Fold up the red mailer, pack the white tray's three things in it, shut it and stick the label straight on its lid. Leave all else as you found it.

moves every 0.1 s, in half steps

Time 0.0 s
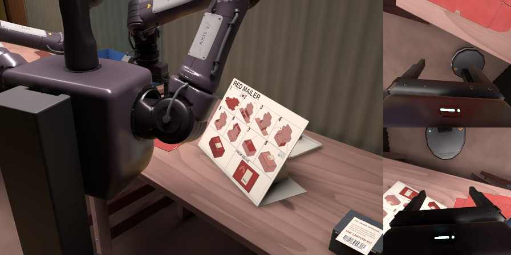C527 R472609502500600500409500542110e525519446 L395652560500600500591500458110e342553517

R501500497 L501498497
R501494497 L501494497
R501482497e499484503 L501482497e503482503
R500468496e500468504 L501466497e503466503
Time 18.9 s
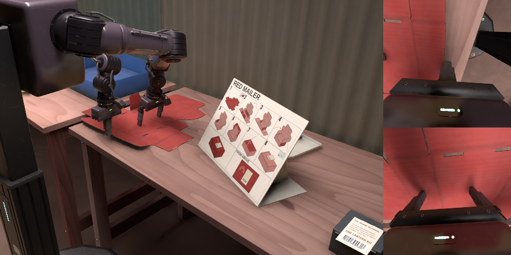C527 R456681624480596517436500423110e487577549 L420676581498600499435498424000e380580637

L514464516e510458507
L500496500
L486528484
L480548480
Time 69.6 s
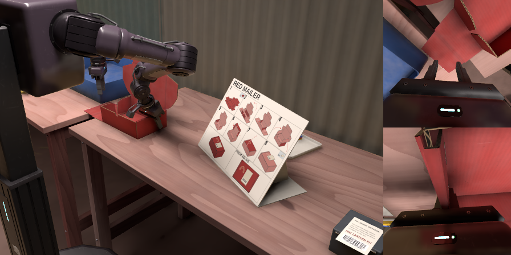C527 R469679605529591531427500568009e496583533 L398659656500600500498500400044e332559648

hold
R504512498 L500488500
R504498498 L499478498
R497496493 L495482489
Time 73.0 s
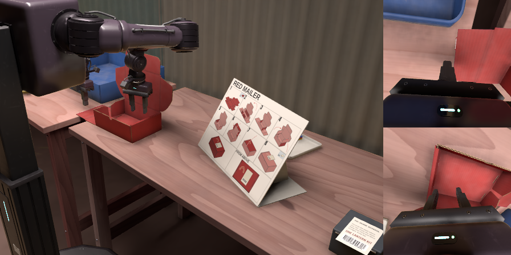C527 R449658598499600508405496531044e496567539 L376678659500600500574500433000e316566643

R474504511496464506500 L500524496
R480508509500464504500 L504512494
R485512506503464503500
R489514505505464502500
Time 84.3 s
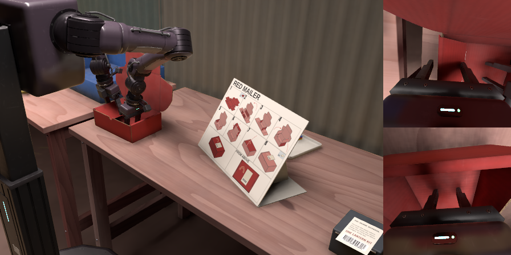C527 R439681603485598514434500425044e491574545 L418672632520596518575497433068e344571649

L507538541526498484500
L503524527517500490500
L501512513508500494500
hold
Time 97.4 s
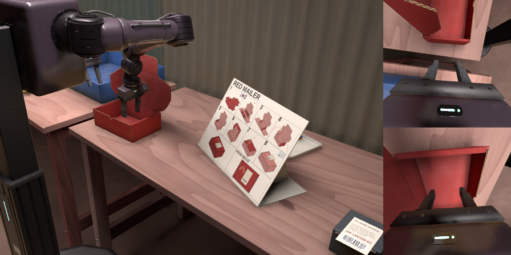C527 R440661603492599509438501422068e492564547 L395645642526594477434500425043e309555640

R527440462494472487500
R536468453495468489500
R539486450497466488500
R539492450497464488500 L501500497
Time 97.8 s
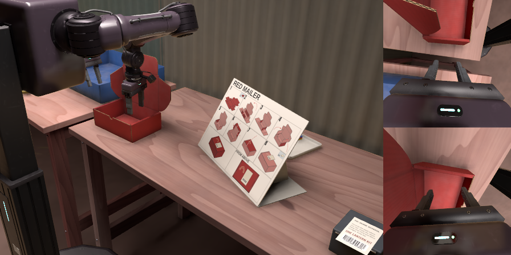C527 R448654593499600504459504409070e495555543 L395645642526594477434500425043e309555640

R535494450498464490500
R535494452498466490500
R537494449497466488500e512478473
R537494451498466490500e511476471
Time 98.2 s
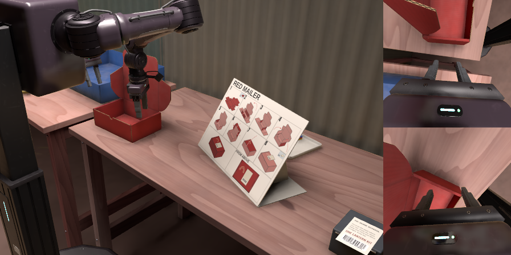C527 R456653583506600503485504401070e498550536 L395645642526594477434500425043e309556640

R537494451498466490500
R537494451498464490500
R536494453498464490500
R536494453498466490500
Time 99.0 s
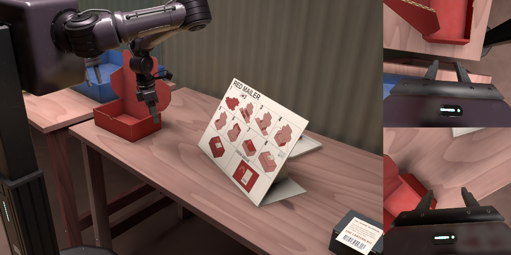C527 R469651567517598505528500404070e503545520 L395645642526594477434500425043e309555640

R501500497500498500500
hold
hold
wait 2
L498498496
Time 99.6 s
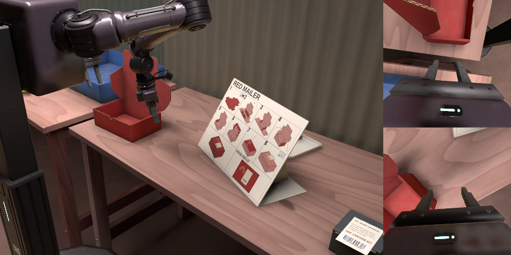C527 R469651567517598505528500404070e503545520 L395645642526594477434500425043e309555640

L498498495
hold
hold
hold
B499498503
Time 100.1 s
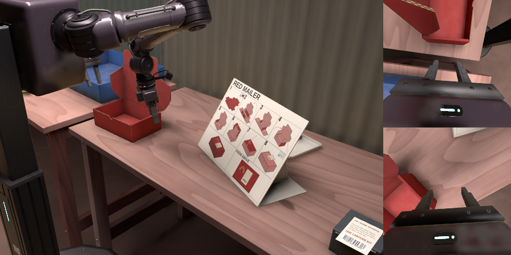C527 R469651567517598505528500404070e503545520 L395645641526594477434500425043e308555640

B497491512
B495480526
L501496493 B492470540
B490462551
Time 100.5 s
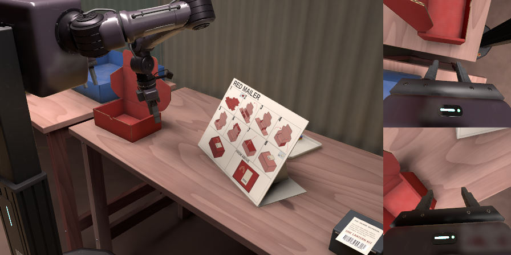C527 R469651568516598506535500406070e508545522 L390645637528594479440500420043e305555628

B488455559
B487450567
B487447571
B487446573
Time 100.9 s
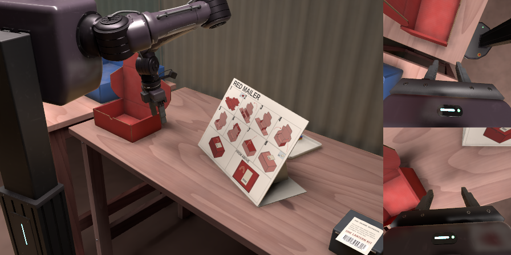C527 R473651567515598509553500415070e520545531 L382645618531594485457500410043e299555594

B488447571
B488450567
B489455561
B490462552
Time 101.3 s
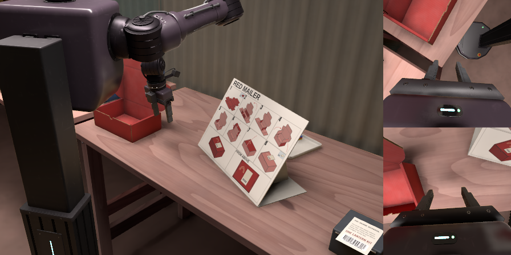C527 R477651568512598512570500428070e529545543 L377645600533594492477500403043e301555559

B492470541
B494479529
B497489516
hold
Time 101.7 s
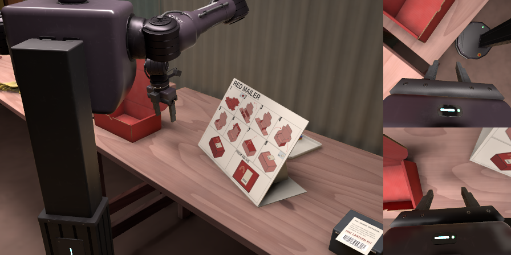C527 R479651569511598513576500435070e533545549 L377645591534594495486500401043e304555543

hold
hold
hold
hold
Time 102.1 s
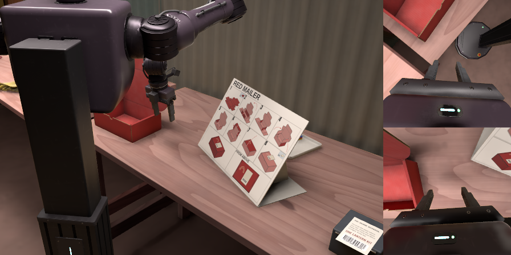C527 R478651569511598513576500435070e533545549 L375645592534594495486500401043e304555543

L505496496501500502500
hold
hold
hold
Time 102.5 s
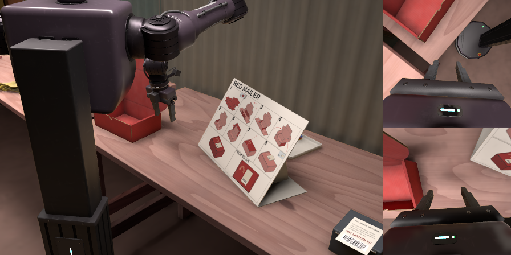C527 R478651569511598513576500435070e533545549 L376645591533594495486500401043e304555543

hold
R541502513 L503498516500506500500
R581504530 L505500537500514500500
R596504543e562518431 L508500547500516500500
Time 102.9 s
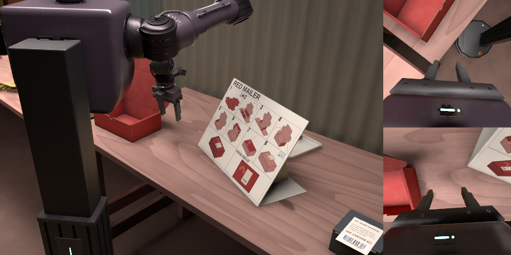C527 R486651572512598513576500435070e539545542 L376645596533594493481500402043e307555547

R591504547500498500500e549524441 L507500545500516500500
R584500552e527508462 L504500544500516500500
R575496561502496499500e517512475 L501502543500516500500
R571494567e512518484 L500502544502516499500
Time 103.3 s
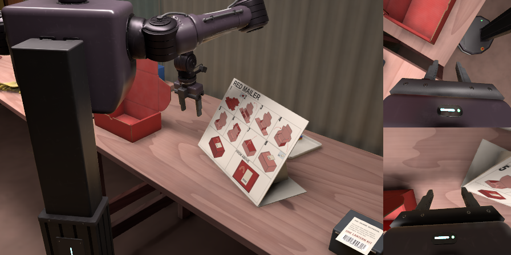C527 R505652585511598514577500436070e547549532 L377646606532594489469499405043e313553556

R571496567500496500500 L502500545502516499500
R570496570500496500500 L504500544501516502500
R570496570500496500500 L504500544501516502500
R572496569502496499500 L503502542500514500500
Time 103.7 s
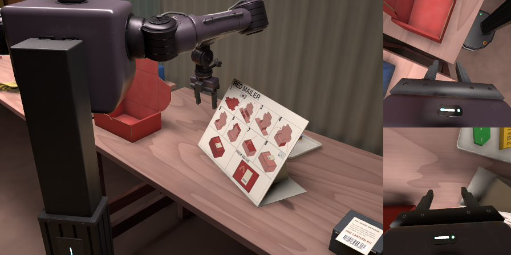C527 R521651601510599513579500439070e547551533 L378646617531594485457500410043e322552565

R570496565502496499500 L501502541500514500500
R574500559502496499500 L501502543500516500500
R581506550502496499500e479502531 L502500545502516499500
R589516533500494500500 L501500543502516499500
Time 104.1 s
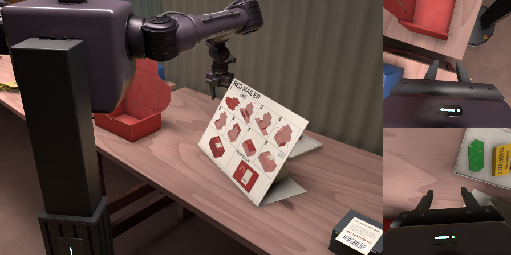C527 R538652614510599514581500441070e543551538 L378647627529594482447500415043e333552573

R591520519500494500500 L501500543500516500500
R591530499502494499500e500536504 L502500539501514502500
R591534488502494499500 L504500533501512502500
R589536478499496498500 L501500522500510500500
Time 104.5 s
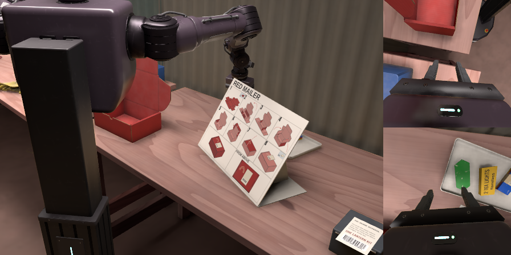C527 R559659616509599514584500445070e543557539 L379647636526594478438499422043e348553580

R578532479501496497500e497538508 L499498513502506499500
R553524481502496499500 L498500510502504499500
R529512487 L496500506500504500500
R513502494 L498500501
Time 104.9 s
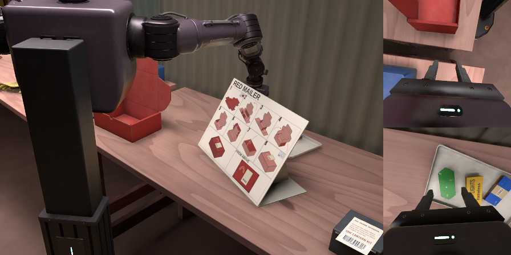C527 R572664613509598515585500448070e544562538 L379647640526594478434500425043e355554581

hold
L498500495
hold
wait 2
R497496497 L495498493
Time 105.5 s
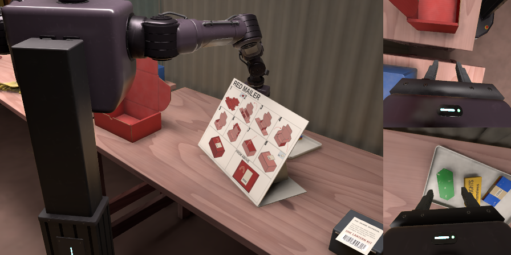C527 R572665613509598515585500447070e544562538 L379647640526594478434500425043e356555582

R494496496 L494498492
R494496496
L497500493
R497496497 L498500495
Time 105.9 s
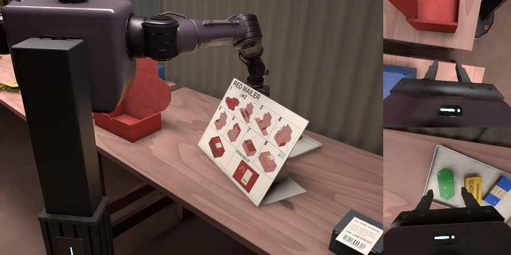C527 R572664613509598515585500447070e544562538 L378647640526594478434500425043e355554581

hold
R497504499500500500497
R497528503500498500500
R497552508
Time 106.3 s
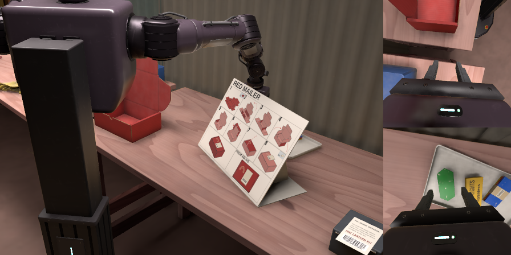C527 R572667614509599515585500448068e542564539 L378647640526594478434500425043e355555581

R496554506499498498500
R496544502
R499534498
R498526496
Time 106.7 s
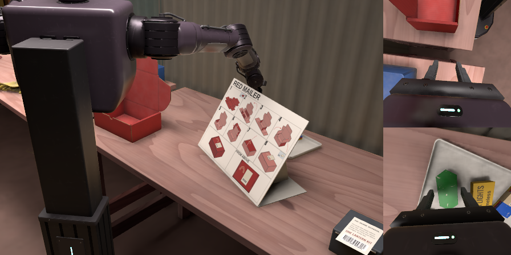C527 R572678615509599514586500449067e537572544 L378647640526594477434500425043e355555581

hold
R496500495
hold
hold
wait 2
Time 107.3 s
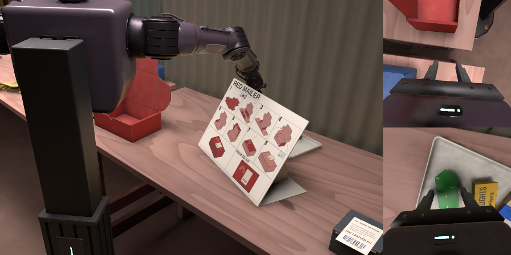C527 R572680615509599515586500449067e536573545 L378647640526594478434500425043e355555581

R498496495
hold
hold
R496496495500500500493
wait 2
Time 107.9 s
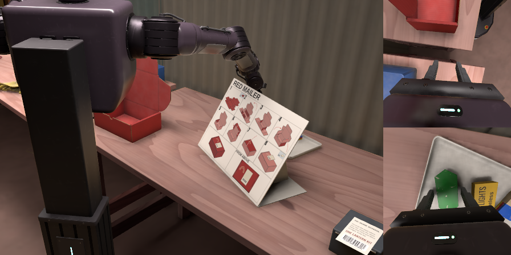C527 R572680615509599514586500449067e536573545 L378647640526594478434500425043e355555581

hold
R498496496500500500493
hold
R496498495500500500493
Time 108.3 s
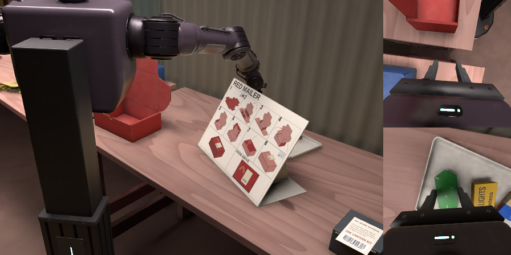C527 R572680615509599514586500449053e536573545 L378647640526594478434500425043e355555581

hold
hold
hold
R498454495502500499493
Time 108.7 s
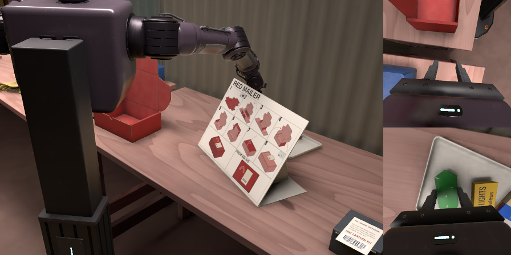C527 R572679615509599514586500449051e536573545 L378647640526594478434500425043e355555581

R494410496502500499504
R474398501500502500500
R449412503500504500500
R425434509500504500500
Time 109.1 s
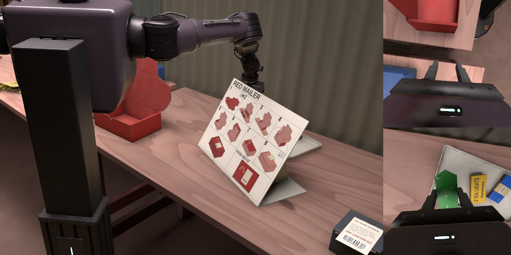C527 R565659616510598516585500447051e544560538 L379647640526594478434500425043e355554581

R407454512500506500500
R398466508498506501500
R398470497498506501500e492482512 Le512508503
R402476480500506500500e497486503
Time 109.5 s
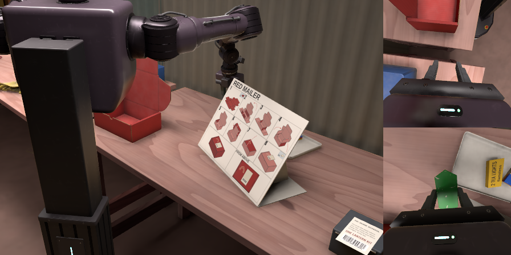C527 R543652617510598514582500443051e544556538 L378647640526594477434500425043e355555581

R406482461500506500500e504494494
R412490445501506502500e508496488
R419496435501506502500
R423500429500506500500
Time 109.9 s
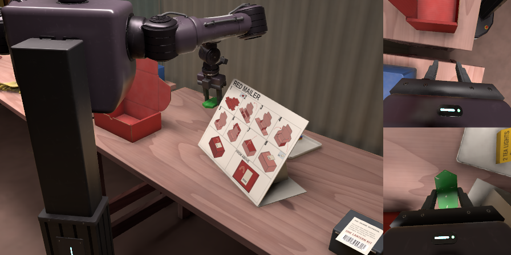C527 R524651604511598515579500439051e547554533 L378647640526594477434500425043e355555581

R426502426
R428504425498504501500
R427504423498504501500
R425502424500504500500
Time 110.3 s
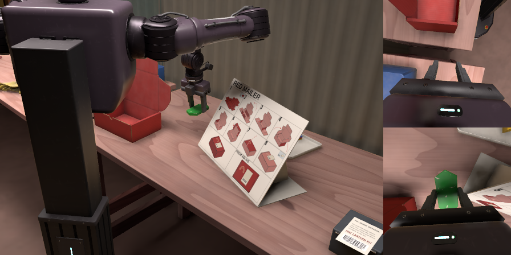C527 R508652588511598514578500437051e549556530 L378647640526594477434500425043e355555581

R425502428500504500500e489500520
R422504432498504501500e481500532
R416504439e472502545
R408504451500502500500e455498566
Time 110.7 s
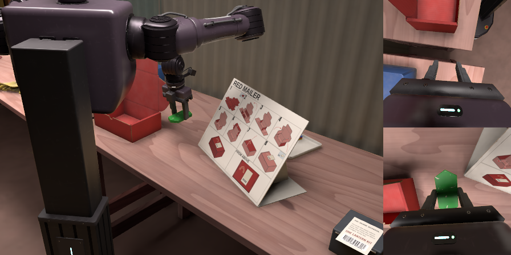C527 R490653574512598514576500435051e545556536 L378647640526594478434500425043e355555581

R404504466e434486584
R400504492e419480588
R402502517e406482585 Le507500501
R411500541e408490569
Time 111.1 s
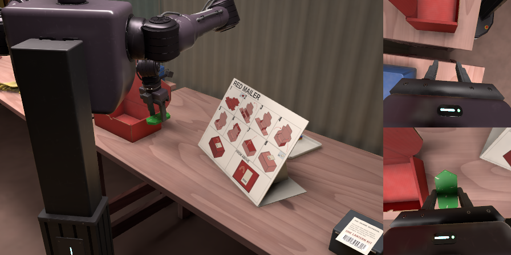C527 R469654575512598513576500435051e528553554 L378647640526594478434500425043e355555581

R416498557
R422500565
R425500568
R428502569
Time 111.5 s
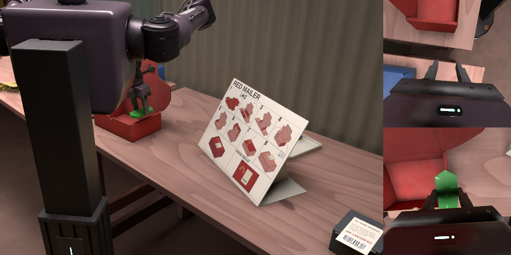C527 R452654590512598513576499435051e510554565 L378647640526594478434500425043e354554581

R428504569
R430514568
R431526566
R433540560e406530511 Le513506505
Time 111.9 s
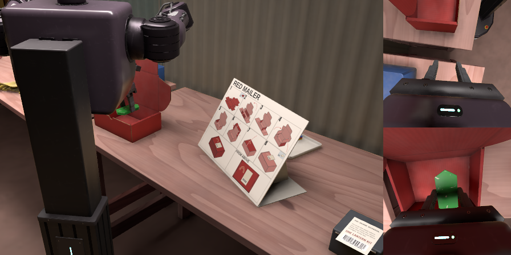C527 R435659605512598513576499435051e491558569 L378647640526594478434500425043e354554581

R437550556e402540502
R444554551e405552494
R451558543e410558485
R465560531
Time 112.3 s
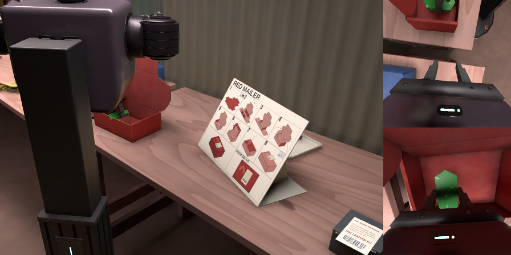C527 R423671616512598513576499435051e470568568 L378647640526594478434500425043e355554581

R482556519
R494544507
R500530500
R505514498
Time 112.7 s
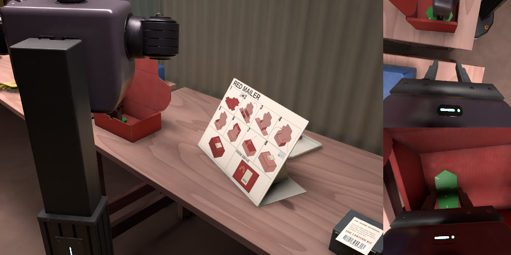C527 R420680618512598513576500435051e461576565 L378647640526594478434500425043e355554581

R505504496
hold
hold
R503498497
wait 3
